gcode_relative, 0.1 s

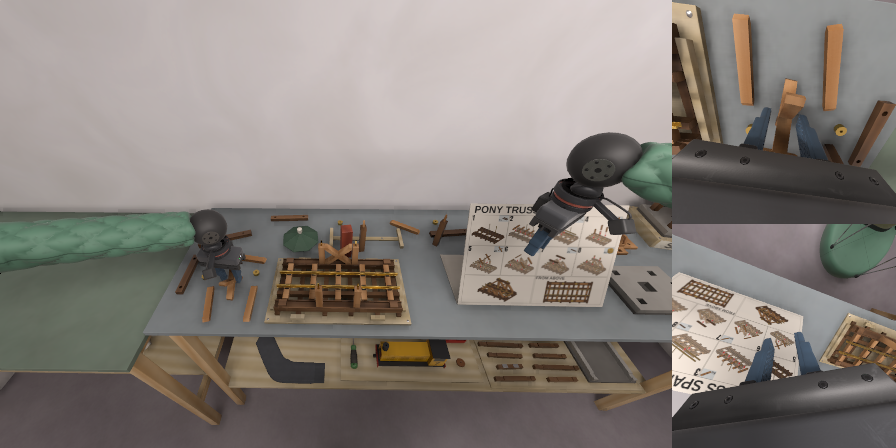R 542 -427 1162, 0 0 -100, -54 84 0, 30. L 600 326 936, 0 0 -100, 11 99 0, 36. Base. Head 1 43. Camera 144 1 1593, 73 2 -69, 3 -100 0

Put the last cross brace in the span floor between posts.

T2 G91 G1 X-0.4 Y-0.9 Z-2.7
